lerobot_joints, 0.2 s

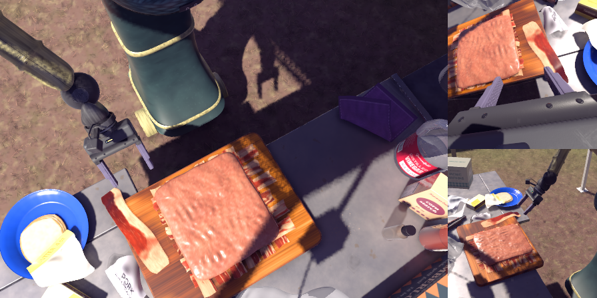R joints 88 71 53 126 -162 24 -86, 476 -278 114, 70 1 -71, -4 -100 -5, 83. Torso joints 740. Camera 757 -184 939, -26 15 -95, 49 87 0
{"j1.pos": 88.3, "j2.pos": 70.7, "j3.pos": 53.3, "j4.pos": 125.5, "j5.pos": -162.1, "j6.pos": 23.6, "j7.pos": -86.4, "grip.pos": 75, "t1.pos": 740.4}

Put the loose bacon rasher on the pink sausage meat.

{"j1.pos": 91.3, "j2.pos": 73.3, "j3.pos": 51.0, "j4.pos": 118.2, "j5.pos": -157.2, "j6.pos": 13.9, "j7.pos": -99.4, "grip.pos": 75, "t1.pos": 740.3}
